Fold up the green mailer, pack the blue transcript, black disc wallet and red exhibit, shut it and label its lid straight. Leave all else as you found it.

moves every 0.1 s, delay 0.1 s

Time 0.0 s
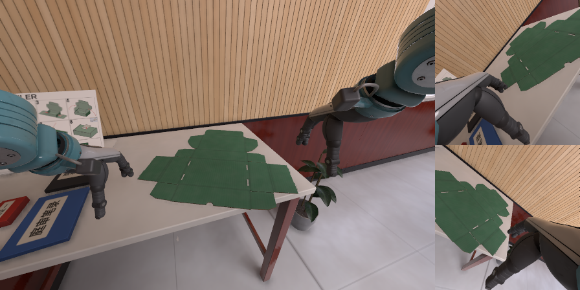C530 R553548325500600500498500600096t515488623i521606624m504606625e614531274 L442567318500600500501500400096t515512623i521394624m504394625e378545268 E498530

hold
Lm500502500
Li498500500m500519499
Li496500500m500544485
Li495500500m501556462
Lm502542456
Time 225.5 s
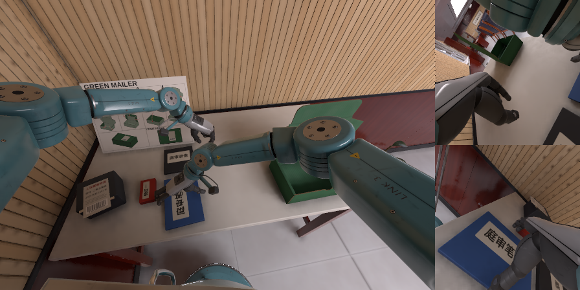C549 R467642311500600499403500477096t515468611i521625611m504625612e550560301 L487618359502599517400500509015t515474625i516432626m506457575e417545308 E503549

R500508500t500504503i500495504m500496504e502512496
R500501501t500507505i500493506m500493506e503506498
R500499500t500500501m500495504e503503499
R500499500t500497498i500494504m500493504e503503499
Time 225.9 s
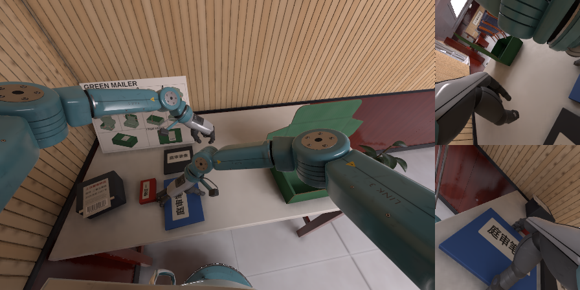C549 R467645311500600500403500477096t515472614i521620615m504623616e550566299 L487618359502599517400500509015t515474625i516432626m506457575e417545308 E503549

Rt500497497i500498501m500495502
Rt500504502i500494502m500496501
Rt500506504i500495502
Rt500507504i500495502m500497501
Rt500503502i500497502
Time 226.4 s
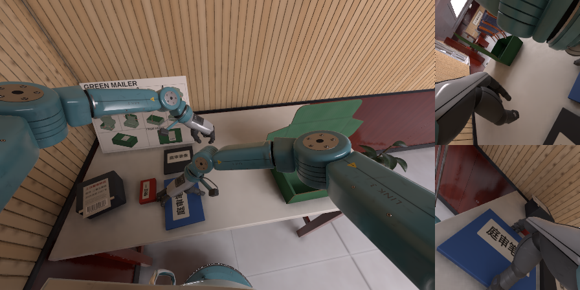C549 R467644311500600500403500477096t515471613i521616617m504620617e551566299 L487618359502599517400500509015t515474625i516432626m506457575e417545308 E503549

Rt500503501i500496502m500496501
Rt500503501i500494503m500495502
Ri500493503
hold
Rt499502501i500491504m500495502
R501490500500500500500e505497501
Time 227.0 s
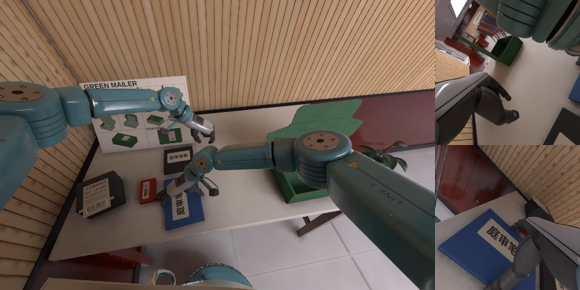C549 R467644311499600500403499477096t516474615i521617617m505618618e551566299 L487618359502599517400500509015t515474625i516432626m506457575e417545308 E503549

R501468500499500502500t499503502i500490504e514489505
R501454503498502505500t499505502i499489504m500495502
R504456505497505507500t500508504i500495502
R507462508497508509500t501508504i500497502m500497502
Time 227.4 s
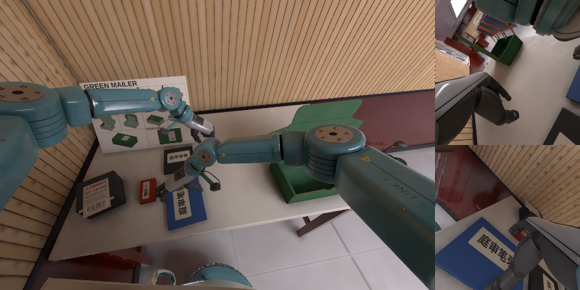C549 R468631312495600498402494479096t515478617i521607622m505613620e559560301 L487618359502599517400500509015t515474625i516432626m506457575e417545308 E503549

R507473507498508508500t501499501i500504500m500500502
R504487504t500500501i500503500m500499502
Rt500500501i500500501m500498503
Rt500505503i500496502m500496503
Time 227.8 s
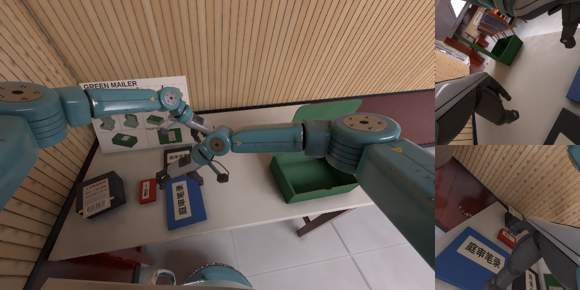C549 R470621314486599497402485488096t515481619i521609622m505612622e565557302 L487618359502599517400500509015t515474625i516432626m506457575e417545308 E503549

R500500500t500505503i500496502m500495503
Rt500506503i500496502m500494502
Rt500506502m500494500
Rt500506502i500497501m500495500
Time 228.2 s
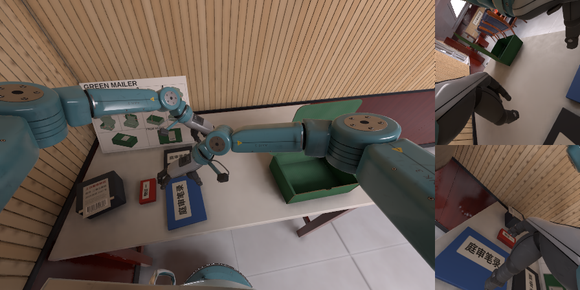C549 R470621314486599497402485488096t515487623i521605625m505605626e565557302 L487618359502599517400500509015t515474625i516432626m506457575e417545308 E503549

Ri500496501m500496500
Rt500504501i500497500m500495500
Rt500505500m500495500
Rm499495500
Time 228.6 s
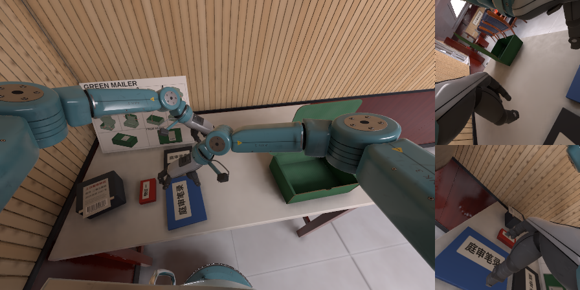C549 R470621314486599497402485488090t515493625i521596627m505599625e565557302 L487618359502599517400500509015t515474625i516432626m506457575e417545308 E503549

Rt500504500m499495500
Rt500504500m500495500
Rt500505500i501509498m500495500
Rm500495500
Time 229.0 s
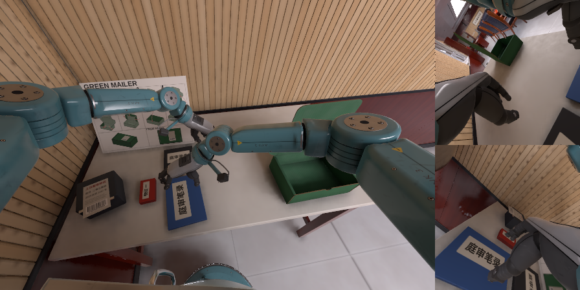C549 R470621314486599497402485488081t515499625i521595627m504593625e565557302 L487618359502599517400500509015t515474625i516432626m506457575e417545308 E503549

Rt500504500m500495500
Rt500505500i500504499m500495500
Rm500495500
Rt500504500m500495500
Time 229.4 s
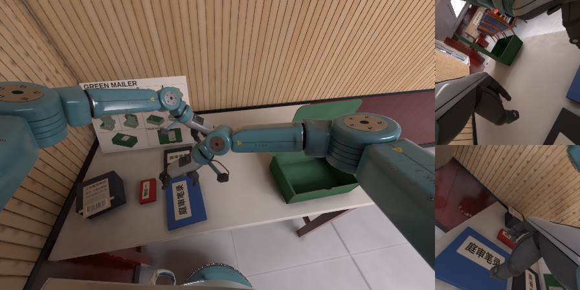C549 R470621314486599497402485488077t515503624i521602625m504588625e565557302 L487618359502599517400500509015t515474625i516432626m506457575e417545308 E503549

Rt500504500m500495500
Rt500504500m500495500
Rt500504500m500495500
Rt500504500m500495500
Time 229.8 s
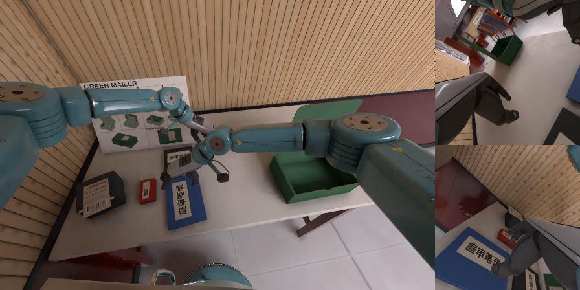C549 R470621314486599497402485488070t516508624i521604625m504582625e565557302 L487618359502599517400500509015t515474625i516432626m506457575e417545308 E503549

Rt500504500m500495500
Rm500495500
Rt500503500m500495500
Rt500503500m500495500
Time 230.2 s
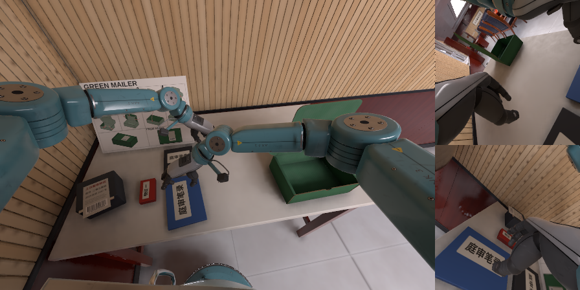C549 R470621314486599497402485488063t516512624i521604625m504576625e565557302 L487618359502599517400500509015t515474625i516432626m506457575e417545308 E503549

Rm500495500
Rt500503500m500495500
Rm500495500
Rt499503500m500495500
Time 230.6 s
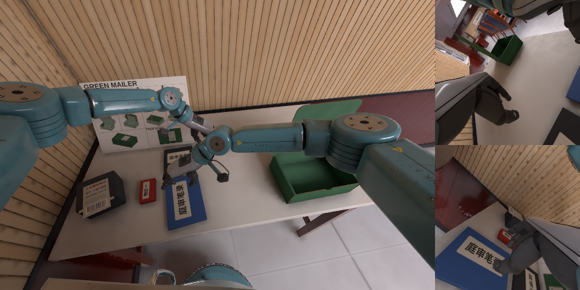C549 R470621314486599497402485488056t516516624i521604625m504569625e565557302 L487618359502599517400500509015t515474625i516432626m506457575e417545308 E503549

Rt499503500m500495500
Rm500495500
Rt500503500m500495500
Rt500503500m500495500
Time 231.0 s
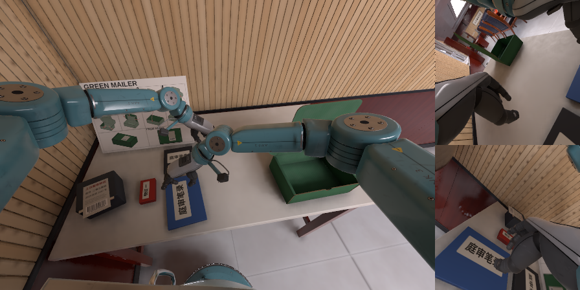C549 R470621314486599497402485488050t515518625i521604625m504563625e565557302 L487618359502599517400500509015t515474625i516432626m506457575e417545308 E503549

Rt500503500m500495500
Rt500503500m500495500
Rt500503500m500495500
Rt500503500m500494500
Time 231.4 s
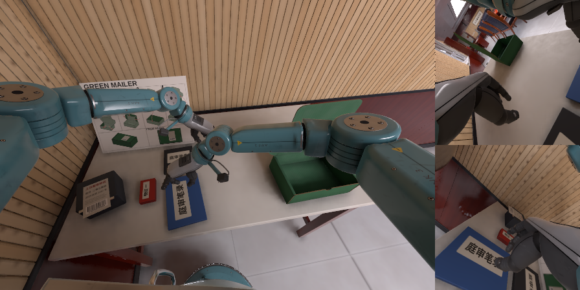C549 R470621314486599497402485488043t515522625i521604625m504557626e565557302 L487618359502599517400500509015t515474625i516432626m506457575e417545308 E503549

Rt500503500m500495500
Rt500504500
Rt500504500
Rt500504500
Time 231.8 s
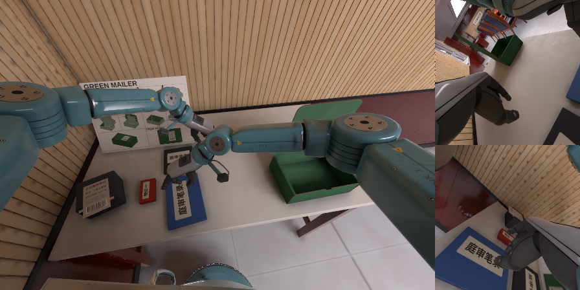C549 R470621314486599497402485488038t515525625i521604625m504551626e565557302 L487618359502599517400500509015t515474625i516432626m506457575e417545308 E503549

Rt500504500
Rt500504500
Rt500504500
Rt500504500
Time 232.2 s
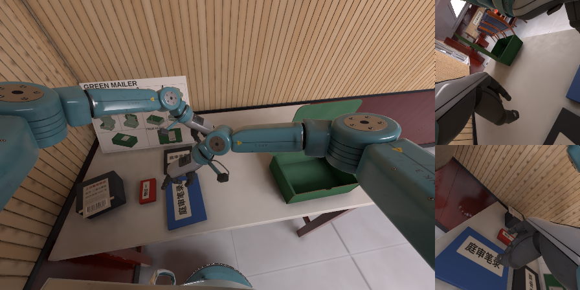C549 R470621314486599497402485488033t515530625i521604625m504551626e565557302 L487618359502599517400500509015t515474625i516432626m506457575e417545308 E503549

Rt500504500
Rt500504500
Rt500504500
Rt500504500
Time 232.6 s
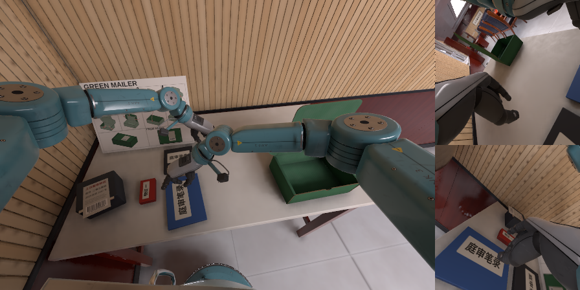C549 R470621314486599497402485488028t516534625i521604625m504551626e565557302 L487618359502599517400500509015t515474625i516432626m506457575e417545308 E503549

Rt500504500
Rt500504500
Rt499504500
Rt499504500
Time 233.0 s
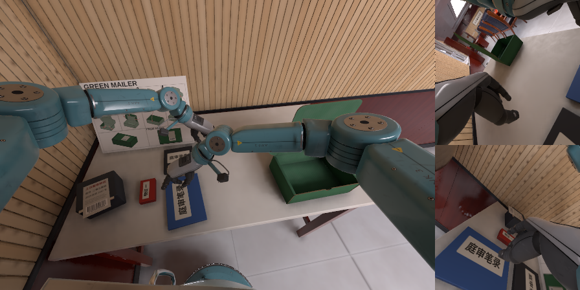C549 R470621314486599497402485488023t516539625i521604625m504551626e565557302 L487618359502599517400500509015t515474625i516432626m506457575e417545308 E503549

Rt500506498i500495502m500498499
Rt501512495i500490503m500495498
Rt500501500i500498500m500499500
R500501500t499490502i500479501m500510501
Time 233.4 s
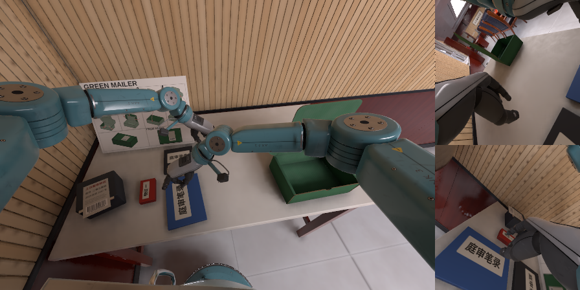C549 R470621314486599497402485488012t516547623i521597627m504549625e565557302 L487618359502599517400500509015t515474625i516432626m506457575e417545308 E503549

R499509498501498497500t499475502i500476499m500522501
R498519496502495494500t499472501i500485499m500528501
R498523495502493493500t500474499i500501498m500524499
R498524495502494494500t500478499i500513499m500519499
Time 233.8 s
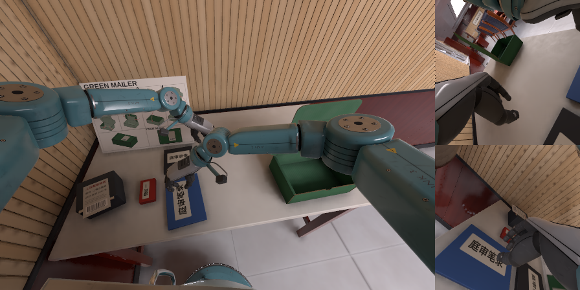C549 R469625313490599498402490484031t515527625i521576626m504569626e563558302 L487618359502599517400500509015t515474625i516432626m506457575e417545308 E503549

R499524496502495495500t500480499i500516499m500518499
R499524497501496495500t500481500i500517500m500518500
R499524498501497497500t500482499i500514500m500519500
R499524499t500482496i500517496m500518497
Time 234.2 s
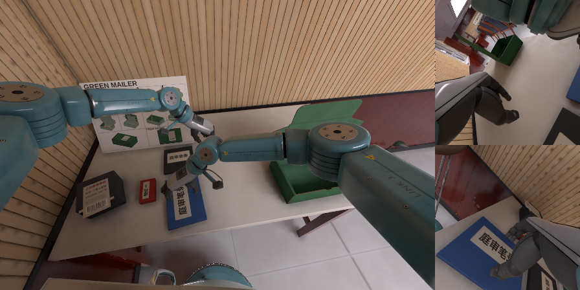C549 R469637312499600499403499475084t515497625i521597626m504596626e555564300 L487618359502599517400500509015t515474625i516432626m506457575e417545308 E503549

R500521500t500483493i500517492m500518493e495517494
R502523499500500498500t500492497i500508496m500505499e496520492
Rt502500500i500500499m499507501e495515494
Rt503499499i500502498m500505499
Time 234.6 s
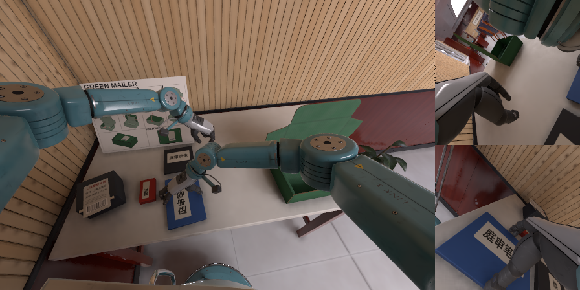C549 R467642312500600500403500475096t513478618i521613620m504611622e552569299 L487618359502599517400500509015t515474625i516432626m506457575e417545309 E503549

R507512502t505499499
R507511501t503504502i500501500m500498501
Rt501505503i500501500m500494503
Ri500501499
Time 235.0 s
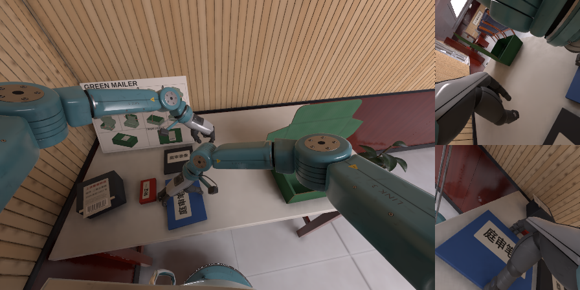C549 R468642312503600502403504475096t515478618i521614619m504615621e552568299 L487618359502599517400500509015t515474625i516432626m506457575e417545308 E503549

Rt501509504m500499500
Rt501509504
Rt501509504
Rt501510504i500502499
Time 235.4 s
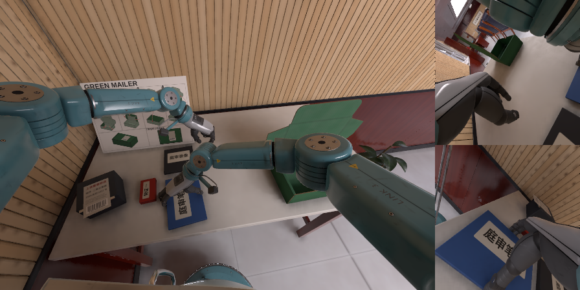C549 R468642312504600502403504475096t514480620i521615618m504613622e552568299 L487618359502599517400500509015t515474625i516432626m506457575e417545308 E503549

Rt501511504
Rt501511504
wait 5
Rt501512504i500497501m500496501
Rt501519506i499493503m500493501
Rt501527507i499489504m500490502
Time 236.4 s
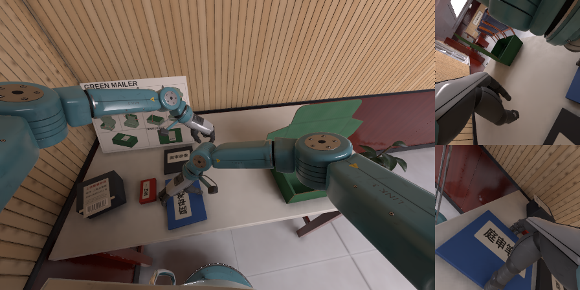C549 R468642312504600502403505475096t514481620i521615618m504614622e552567299 L487618359502599517400500509015t515474625i516432626m506457575e417545308 E503549

hold
Ri500491503
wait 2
R505503501t501523506i500492503
R505495501t501514505i500495503m500495501
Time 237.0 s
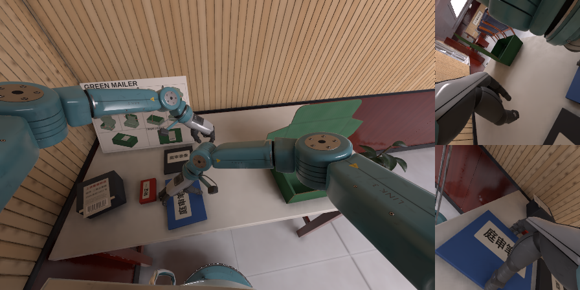C549 R468641312504600502403505475096t514485622i521613619m504613622e552567299 L487618359502599517400500509015t515474625i516432626m506457575e417545308 E503549

R504492501t501498498i500504498m500504496
R502493500t505480490i500513492m500512492
R500493499t499474485i500515490m500515490
R500493499t498483490
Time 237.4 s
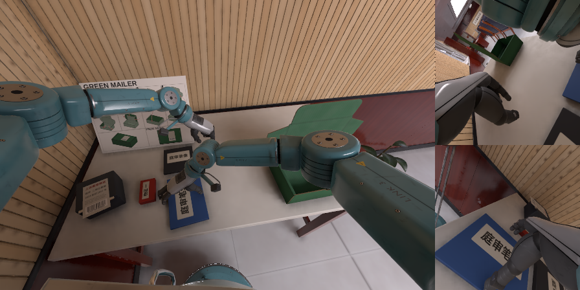C549 R469639311501600500403501475096t517479619i521619616m504619617e554566299 L487618359502599517400500509015t515474625i516432626m506457575e417545308 E503549

R500493500t498494494
R500493501m500502499
hold
hold
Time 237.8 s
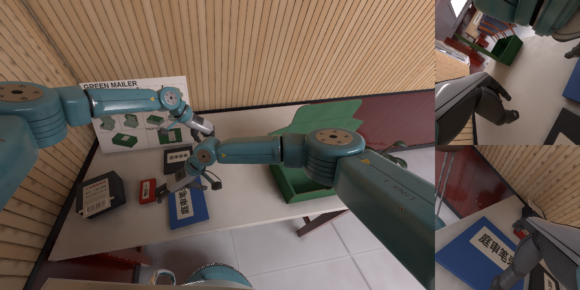C549 R469636312500600500403500475096t515468610i521625611m504626612e556565300 L487618359502599517400500509015t515474625i516432626m506457575e417545308 E503549

hold
R502506500
R503513501
R504516501
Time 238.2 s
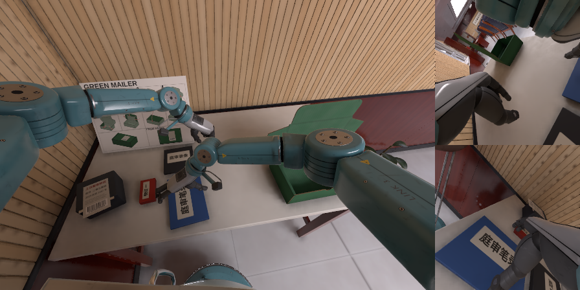C549 R470637312500600500403500475096t515468610i521625611m504626612e556565300 L487618359502599517400500509015t515474625i516432626m506457575e417545308 E503549

R504515501
R503516501
R501515501t500501502i500498502m500497502
Rt500504504i500495504m500495504
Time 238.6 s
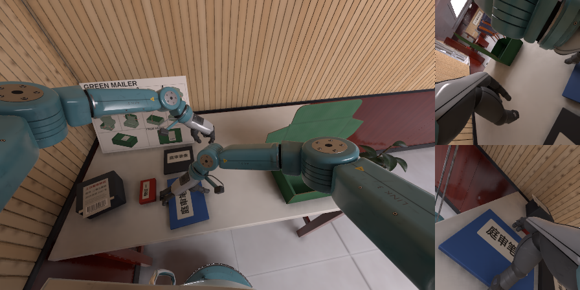C549 R471645312500600500403500475096t515468611i521625611m504626613e555571297 L487618359502599517400500509015t515474625i516432626m506457575e417545308 E503549

R500501500t500507505i500493506m500495504
R501499500t500502502i500495504m500495504
R500499500t500497497i500494504m500493504
R500500500i500499500m500493504
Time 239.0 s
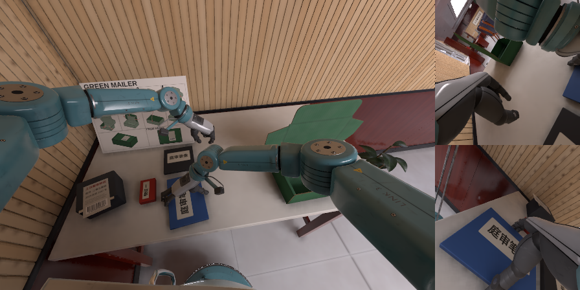C549 R471645312500600500403500475096t515472614i521620616m504622616e555571297 L487618359502599517400500509015t515474625i516432626m506457575e417545308 E503549

Rt500500499i500497502m500497501
Rt500508505i500494503m500496501
Rt500514508i500489504m500494501
Rt500515508i500488505m500493502
Rt500510505i500490503
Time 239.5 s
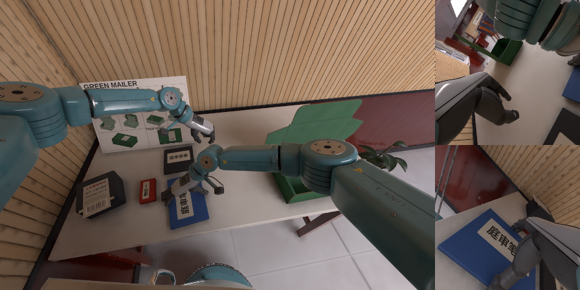C549 R471644312499600500403499475096t515472614i521617618m504619617e555570298 L487618359502599517400500509015t515474625i516432626m506457575e417545308 E503549

Ri499490504
Ri499489504
Rt500511505i499487506m500493503
Rt500512505i500485506
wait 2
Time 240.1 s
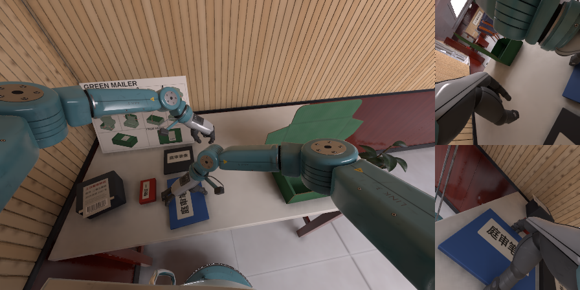C549 R471644312499600500403499475096t515475616i522617618m504617618e556570298 L487618359502599517400500509015t515474625i516432626m506457575e417545308 E503549

R501497500
R501492500i499484506m500492503
R500483500
R499478500
R499483500
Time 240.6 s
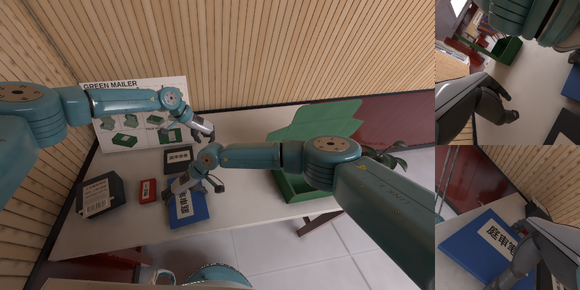C549 R471641312500600500403500475096t516475616i521616618m504616619e557568299 L487618359502599517400500509015t515474625i516432626m506457575e417545308 E503549

hold
R500499500
Rt498511504i499483506m500494501
R500496500
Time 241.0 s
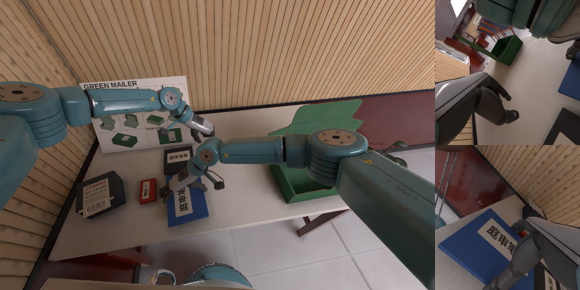C549 R471637312500600500403500475096t516476616i521617618m504616619e557565300 L487618359502599517400500509015t515474625i516432626m506457575e417545308 E503549

R500480503498502502500
R501464506495505505500
R501462511495508507500t498510504i500482506m501493502
R502469514496512507500
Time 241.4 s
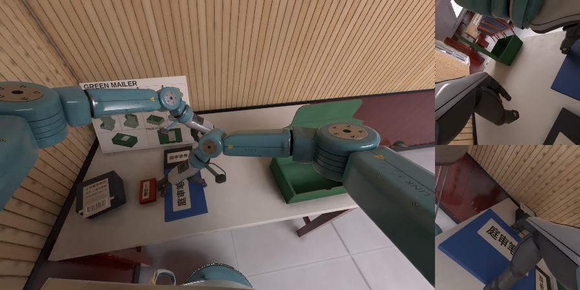C549 R471627314495600496402494480096t516476616i521617618m504617619e560562301 L487618359502599517400500509015t515474625i516432626m506457575e417545308 E503549

R502475517496514507500
R504479517496515507500
R509483515498516506500
R514487511499516505500
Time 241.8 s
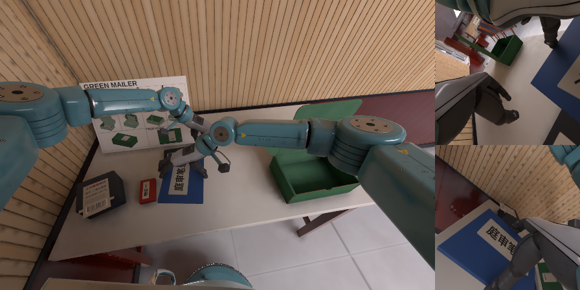C549 R472616321484598493401484502096t515475616i522616618m505616619e568559301 L487618359502599517400500509015t515474625i516432626m506457575e417545308 E503549

R516491506499512504500t499509503
R516495502500508502500
R513496498500506501500e513480500
R513496497500506501500e501449505
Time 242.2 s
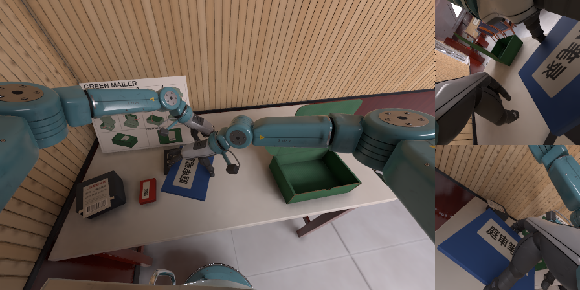C549 R478613323478597496404479518096t515476616i522616618m505616619e577554300 L487618359502599517400500509015t515474625i516432626m506457575e417545308 E503549

R519497497500507501500e489422504
R528499497501508500500
R532499497501509499500t500508503i498482506m499493502e488443493
R537500493501510499500e495459490
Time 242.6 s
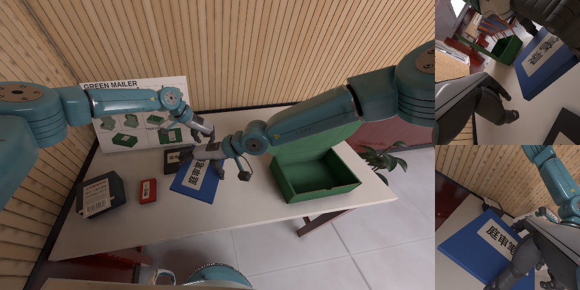C549 R488612321476597499407478528096t515476616i522616618m505616619e575527301 L487618359502599517400500509015t515474625i516432626m506457575e417545308 E503549

R546500489502512499500e516473488
R553501487502513499500e544493485
R555501486502512499500e559509481
R554502485501512498500e565516474
